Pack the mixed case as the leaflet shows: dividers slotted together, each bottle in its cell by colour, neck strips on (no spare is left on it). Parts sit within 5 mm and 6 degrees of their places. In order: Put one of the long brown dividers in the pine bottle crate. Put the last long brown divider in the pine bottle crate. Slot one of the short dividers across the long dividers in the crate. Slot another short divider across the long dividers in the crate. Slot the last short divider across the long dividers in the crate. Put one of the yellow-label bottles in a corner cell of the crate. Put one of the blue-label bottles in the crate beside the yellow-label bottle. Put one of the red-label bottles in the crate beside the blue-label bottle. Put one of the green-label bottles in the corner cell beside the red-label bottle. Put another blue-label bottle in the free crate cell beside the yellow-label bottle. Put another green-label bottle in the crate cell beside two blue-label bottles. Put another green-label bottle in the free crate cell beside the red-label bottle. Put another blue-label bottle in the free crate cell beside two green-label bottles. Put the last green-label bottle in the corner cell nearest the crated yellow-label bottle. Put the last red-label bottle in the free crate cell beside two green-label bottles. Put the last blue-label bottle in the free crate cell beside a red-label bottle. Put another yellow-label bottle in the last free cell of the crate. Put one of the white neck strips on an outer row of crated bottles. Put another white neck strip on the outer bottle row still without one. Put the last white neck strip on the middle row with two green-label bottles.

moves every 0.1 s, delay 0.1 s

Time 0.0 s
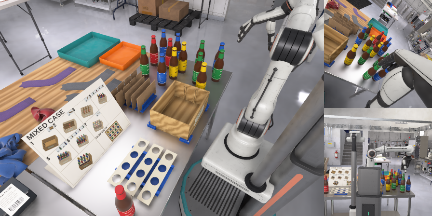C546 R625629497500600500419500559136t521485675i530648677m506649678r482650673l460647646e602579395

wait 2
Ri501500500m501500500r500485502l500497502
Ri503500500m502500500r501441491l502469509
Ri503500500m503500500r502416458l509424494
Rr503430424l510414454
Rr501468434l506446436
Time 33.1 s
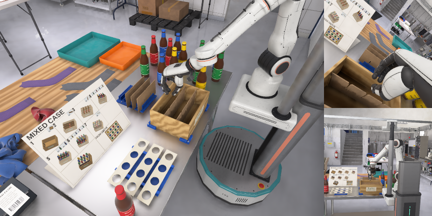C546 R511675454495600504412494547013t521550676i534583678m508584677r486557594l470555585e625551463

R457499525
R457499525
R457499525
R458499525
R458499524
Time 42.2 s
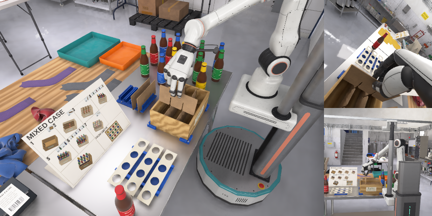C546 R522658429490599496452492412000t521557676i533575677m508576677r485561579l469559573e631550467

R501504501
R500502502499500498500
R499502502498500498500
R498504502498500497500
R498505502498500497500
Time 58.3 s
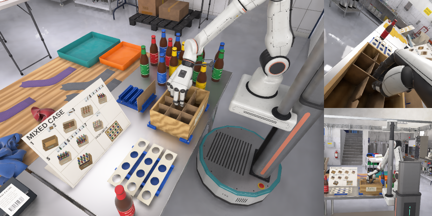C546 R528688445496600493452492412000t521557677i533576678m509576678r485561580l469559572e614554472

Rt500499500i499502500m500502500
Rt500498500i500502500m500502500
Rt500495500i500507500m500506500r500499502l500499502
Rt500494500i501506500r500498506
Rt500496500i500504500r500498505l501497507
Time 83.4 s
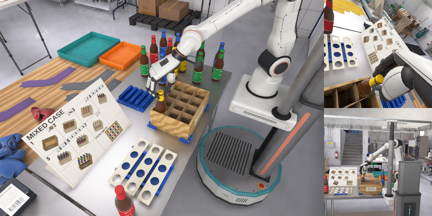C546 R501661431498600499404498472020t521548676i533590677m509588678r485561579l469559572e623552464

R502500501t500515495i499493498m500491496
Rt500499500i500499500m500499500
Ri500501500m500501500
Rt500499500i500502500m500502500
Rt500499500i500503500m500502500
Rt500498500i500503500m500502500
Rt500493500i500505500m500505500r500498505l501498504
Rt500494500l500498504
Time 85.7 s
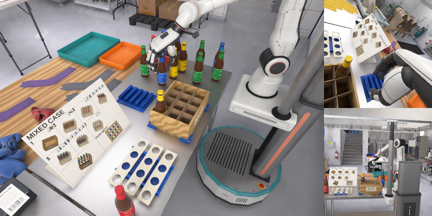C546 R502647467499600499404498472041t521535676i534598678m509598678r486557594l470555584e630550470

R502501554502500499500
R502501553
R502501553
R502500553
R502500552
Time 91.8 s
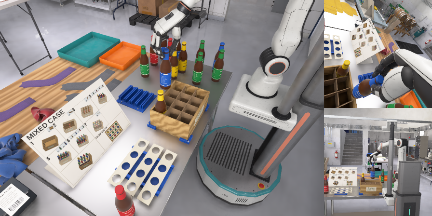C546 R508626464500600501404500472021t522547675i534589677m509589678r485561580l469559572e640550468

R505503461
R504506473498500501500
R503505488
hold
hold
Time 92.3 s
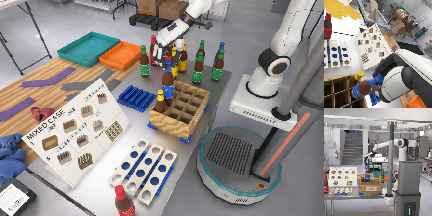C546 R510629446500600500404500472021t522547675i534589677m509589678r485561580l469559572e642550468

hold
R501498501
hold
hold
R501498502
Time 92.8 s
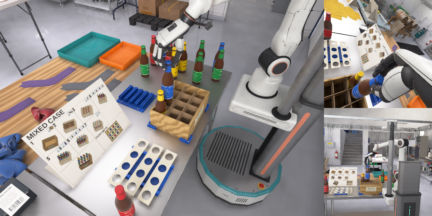C546 R510629446499600499404499472021t522547675i534589677m509589678r485561580l469559572e642550468

hold
hold
Rt504529490i498487496m499483493
hold
R501500501
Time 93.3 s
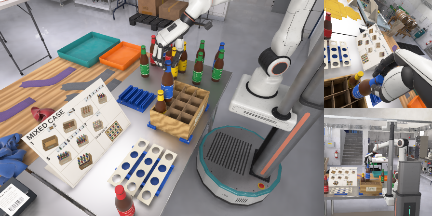C546 R510629446499600499404499472021t522547675i534589677m509589678r485561580l469559572e642550468

R501505501501500500500
R501511501
R501514501501500500500
R501518501
R501523501
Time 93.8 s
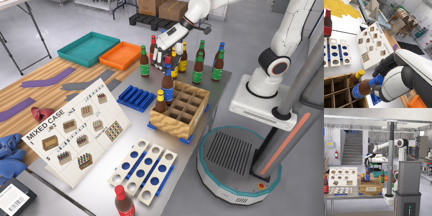C546 R510633446500600501404500472021t523547676i534589678m509589678r485561580l469559572e640550468

R501530501
R502537501
R502536501
R502530501
R501522501
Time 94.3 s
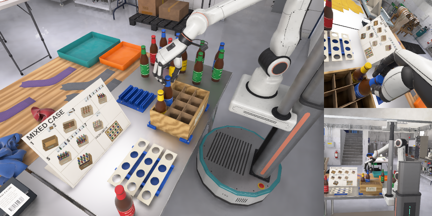C546 R510653446500600501404501472021t523547676i534589678m509589678r485561580l469559572e635550467

R501515501
R501508501
R502502501
hold
hold
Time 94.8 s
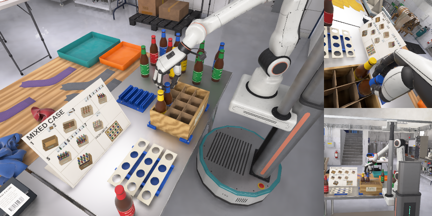C546 R509661446500600501404500472021t523547676i534589678m509589678r485561580l469559572e631550467

hold
R501500501t501515496i499493498m499491497
Rt500499500i500499500m500499500
Ri500501500m500501500
Rt500499500i500502500m501502500
Rt500499500i500502500m500502500
Rt500498500i500503500m500502500
Rt500496500i500504500m500503500
Rt500497500m500503500
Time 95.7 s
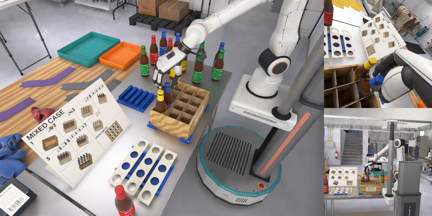C546 R510661446500600501404500472027t523544676i535592678m509593678r485561580l469559572e631550467

Ri499500500m500503499
Rt500499500m500500499r500499502l500499502
R501492500t499495500i500502500m500502500r500500505l500499504
R501479500t499494500i500503500r500498505l500498504
R501470502r500497509l501498508
R501467505
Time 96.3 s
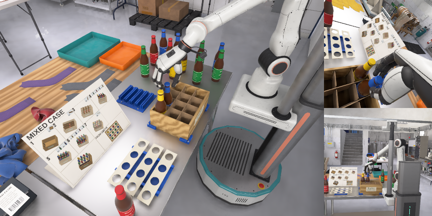C546 R510657446500600501404500472038t522538676i534596678m509597678r485560584l469558576e633550467

R502474516r500501505l500501504
R503483532r500500503l501500502
R503493544r500500503
R503498552r500499502l501498502
R504500553r500499501
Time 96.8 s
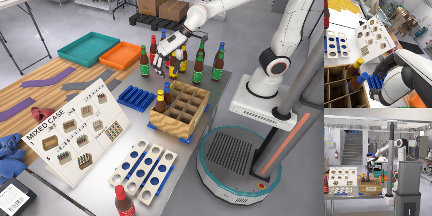C546 R510646459499600501404500472041t522536676i534597678m509597678r486558592l469556583e638550468

R504501553
R504501554
R504501554
R504501553
R504501553
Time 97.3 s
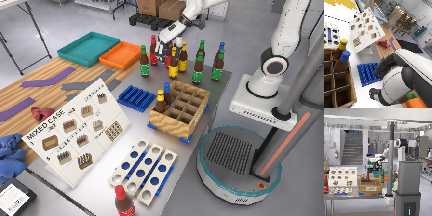C546 R512646488499600500404499472041t521536676i534597678m509597678r486557593l469555584e635550470

R504501553501500499500
R504501552
R504501553
R504500554
R504500553
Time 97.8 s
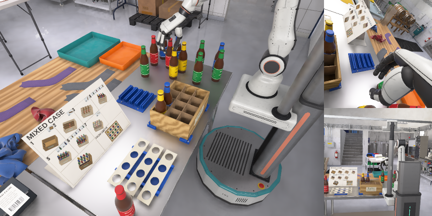C546 R514647517500600500404500472041t522536676i534597678m509597678r486557593l469555584e626552478

R504501551
R504501552
R504501553
R504501551
R504500552
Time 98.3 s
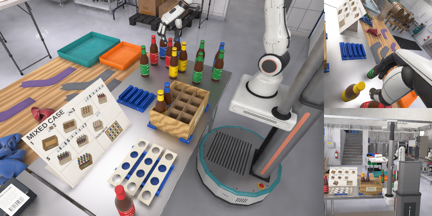C546 R515647546500600500404500472041t522536676i534597678m509597678r486557593l469555584e617557492

R504500546
R503500536
R502500523
R501499509
R501499501
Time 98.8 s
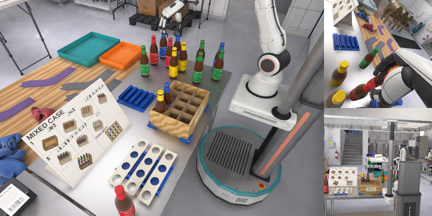C546 R516648568501600500404500472041t521536676i534597678m509597678r486557593l469555584e611564505

hold
R501499499500500500500
hold
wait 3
R500499498
hold
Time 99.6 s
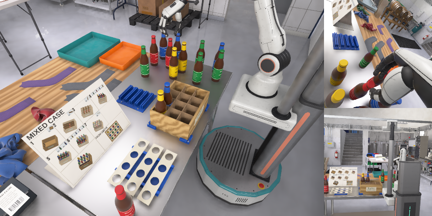C546 R516648569501600500404501472041t521536676i534597678m509597678r486557593l469555584e611564506

R501499498
hold
hold
R502508500
R502518500t500501501i500498500m500497500
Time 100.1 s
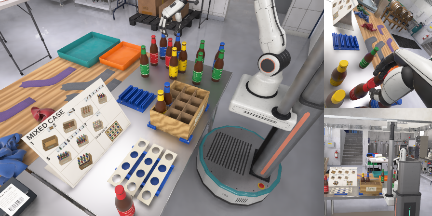C546 R516648568501600500404501472041t521536676i534597678m509597678r486557593l469555584e611564505

R502524500t500503501i500496500m500496500
R502524500t500500501i500501500m500499500
R502523499t500506499i500497500m500497499r500500499l501501499
R501518499t500502500i500499500m500499500r500500501l501500500
R501510500t500506499i500497500m500497500r500500499
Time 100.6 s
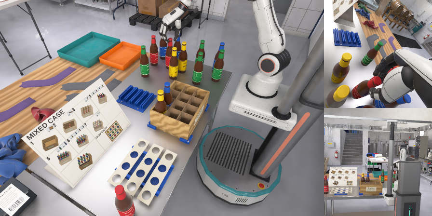C546 R517660568501600500404501472036t522538677i534596678m509595678r486557593l470555584e610566507

Rt500499500i500499500m500501500r500500501l500500501
Rm500501500
Rt500501500i500498500m500497500
R500499499t500504500i500495500m500496500
Rm500495500
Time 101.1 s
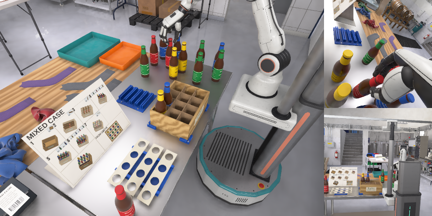C546 R517663569501600500404501472030t522541676i534592678m509592678r486557594l470555585e609566508

R501499499t500504500i500495500m500501500
Rt499500500i500499500m500499500
Rt501512497i499495498m500494498r500501498l501500498
Rt502521493i498490496m500488495r500500496l501500496
Rt502522493i498489496r500500496
Ri498489497m499488496r500500496l501501496
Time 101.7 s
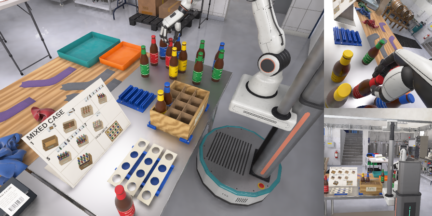C546 R517663568501600500404501472023t521545676i534588678m509590678r486557593l470556584e609566508

Rt502521493i498489497m499488496r500500496l501501496
Rt502522493r500500496
R501495499t502523492i498488496m500488495r500501496l500501497
R501489499r500501496l500501497
R500475500t502526491i498487496m499487494r500501496l500501497
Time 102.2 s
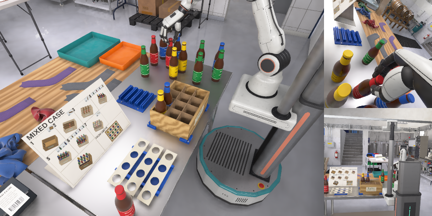C546 R517663568501600500404501472021t522546676i534588678m509589678r486557586l470557577e609566508

R500463500t503528490i498485495m499485493r500501496l500501497
R501459499t503530489m499484493
R501465499i497485495r499502498l500501498
R501479499l500501499
Rr499502499
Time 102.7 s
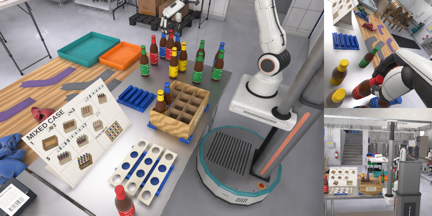C546 R517647568500600500404500472020t522546676i534587678m508589678r486559581l469559573e612564505

hold
R500498500
hold
R500496498
R494491491
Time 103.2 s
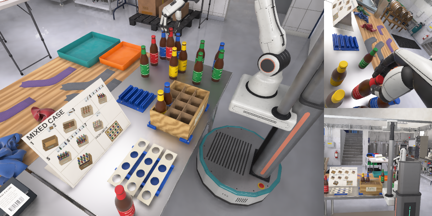C546 R517645569501600500404501472020t522546676i534587678m508589678r486560580l469559572e612564505

R487485483
R479484472
R473487463
R472489458
R474490457
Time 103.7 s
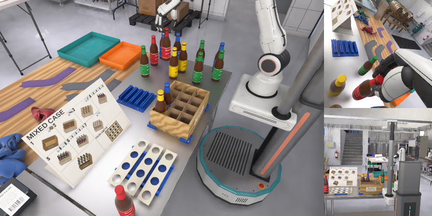C546 R508640557501600500404501472020t522546676i534587678m508589678r486560580l469559572e610562500

R477491456
R480490455
R484490453499501501500
R487490452
R491490450
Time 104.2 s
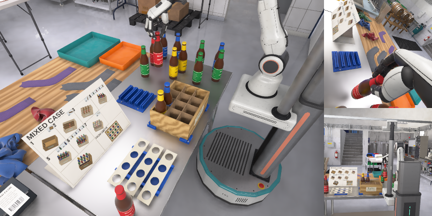C546 R495636533501600500404501473020t522546676i534587678m508589678r486560580l469559572e609559490

R496489451
R501489451
R505489451499499501500t502529489r500501499
R510490451
R514490453499500501500
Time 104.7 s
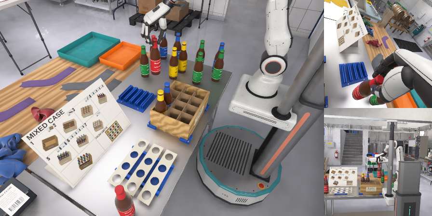C546 R493632505500600500404500473020t522546676i534587678m508589678r486560580l469559572e617554479

R518490454
R521490455
R525490456
R527491457
R529492460
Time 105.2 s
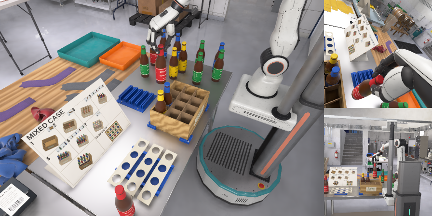C546 R503628479499600500404499473020t522546676i534587678m508589678r486561579l469559572e633550470

R530495463
R526500470498500500500
R519504480
R510503491
Rt501529490
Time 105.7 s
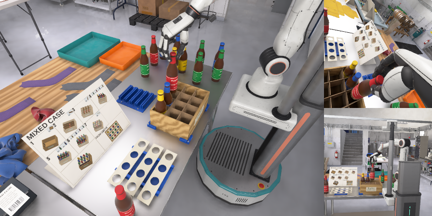C546 R516628462498600499404498473020t522546676i534587678m508589678r486561579l469559572e649550467

hold
hold
hold
hold
R501497502
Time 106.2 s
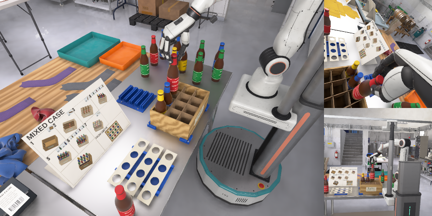C546 R517629460499600498404498473020t522546676i534587678m508589678r486561579l469559572e649550467

hold
hold
hold
R503502501501499500500
R504508501
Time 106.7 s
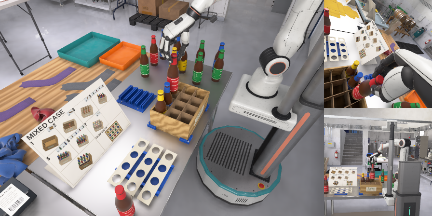C546 R517629461499600498404499473020t522546676i534587678m508589678r486561579l469559572e649550467

R503513501
R502516501
R502520500
R502526500
R501534501
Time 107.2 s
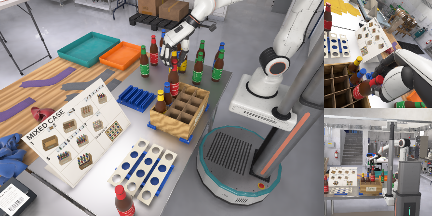C546 R518639461499600499404499472020t522546676i534587678m508589678r486561579l469559572e648550467

R501539501
R501536501
R502527501
R502519501
R502513501
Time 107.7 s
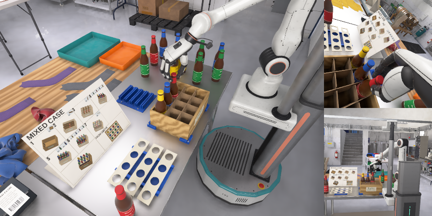C546 R518657461500600499404499472020t522546676i534587678m508589678r486561579l469559572e641550468

R501505501
hold
hold
R502500500t500522493i498489497m500488495
Rt500508498i499496499m500496498
Rt500499500i500501500m500501500
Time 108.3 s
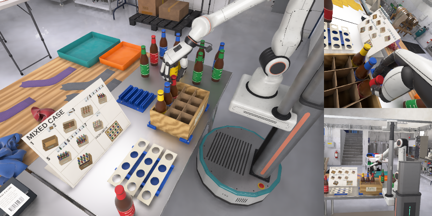C546 R518661461499600499404499472021t521546676i534587678m508589678r486561579l469559572e639550468

R501500501t500499500i500501500m500501500
Rt500498500i500502500m500501500
Rt500498500i500502500m500502500
Rt500495500i500505500m500505500r500499502l500499502
Rt500495500i500505500l500500504
Rm501503500r500497508l500499505
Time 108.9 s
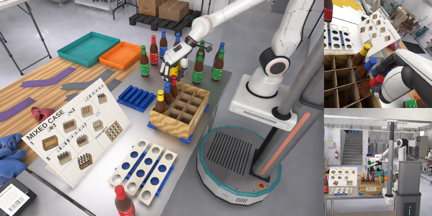C546 R518661461499600499404499472031t521541676i534592678m508594678r486560581l469559573e639550468

Ri500501500m501500500r500498506l501497508
R501497500t500497500i500502500m501502500r500499504
R501486500t500497500i500503500r500500503l501499503
R501473501r500500503l501500503
R502468503
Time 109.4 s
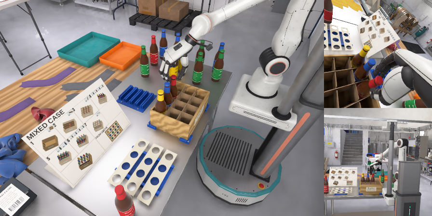C546 R518657461499600499404499472040t521536676i534597678m509597678r486558588l469556582e641550468

R505470507r500500503
R514479518r500500503
R523489531501500499500l500500501
R528497539r500499502
R530500542
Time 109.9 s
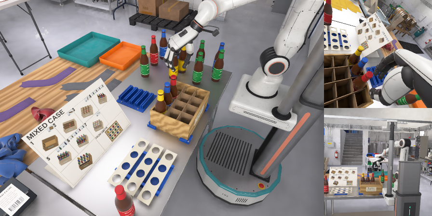C546 R525646471499600500404498472041t521536676i534598678m509598678r486558593l469556584e651550466

R531501544
R531501543
R532502544
R531503544501500498500
R531503544
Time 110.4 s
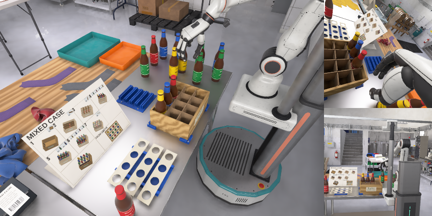C546 R542647494498600499404498472041t521536676i534598678m509598678r486557594l469556585e657551460

R531502545
R531502543
R530502542502500497500
R525502536
R518502526
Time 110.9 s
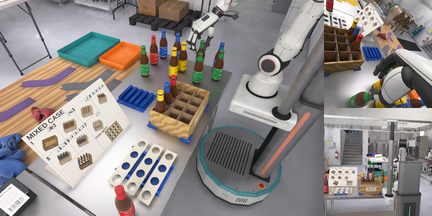C546 R558647517499600500404499472041t521536676i534598678m509598678r486557594l469556585e652551456

R510501515
hold
hold
hold
R501500500
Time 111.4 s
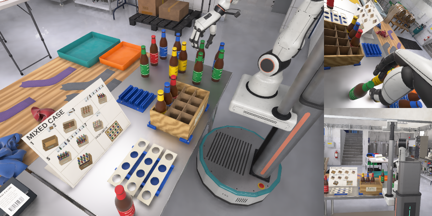C546 R562648522500600501404501472041t521536676i534598678m509598678r486557594l469556585e650550458

hold
R501501500
R500501500
hold
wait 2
R501509500
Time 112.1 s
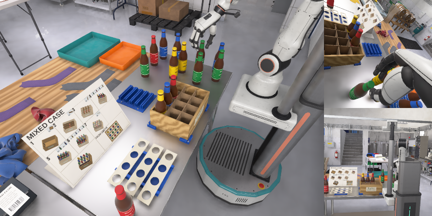C546 R562648522501600501404501472041t521536676i534598678m509598678r486557594l469556585e650550458

R501520500499500501500t500501501i500497500m500497500
R501525500t500502500i500498500m500498500
R500525500500500500500t501511498i499494499m500494498r500501497l501500498
R500523499t500501500i500499500m500499500r500501500l501500500
R501518500t501507499i499496499m500496499r500500499l501500498
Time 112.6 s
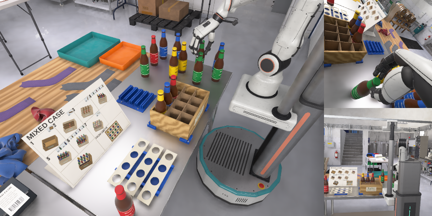C546 R562659522501600500404501472031t522542676i533594678m509593677r486557592l470556584e647550462

R501510500t500497501i500500501m500501501r500500502l500499501
Rt500504499i500498499m500498499r500500499l500500499
Rt500496501i501501501m500501501r500500501l500500501
Rt500500501i500498500m500498500
Rt500502501i500497501m500496501
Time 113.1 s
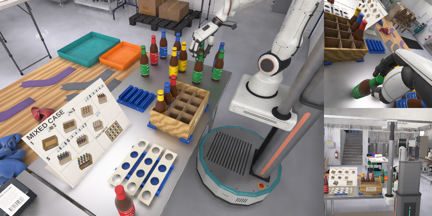C546 R562663522500600500404500472030t522542676i534593678m509593678r486557593l470556584e645550464

Rt500505500i500495500m500495500
Rt500505500i500495500m499500500
Rt499500500i500497500m500501500
Rt501512497i499494498m500493498r500500498l500500499
Rt502521493i498489496m500488496r500500496l501500496
Rr500500496l501501496
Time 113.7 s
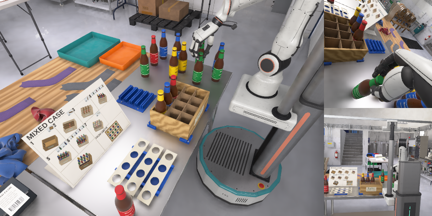C546 R562663522500600500404500472024t521544677i534588679m509590678r486557593l470556584e645550464

Rt502523492i498489496m499489495r500500496l501501496
Rt502522493r500500496l501501496
Rm499489496r500500496
R501496500r500501496l500501497
R500490500r499501496l500501497
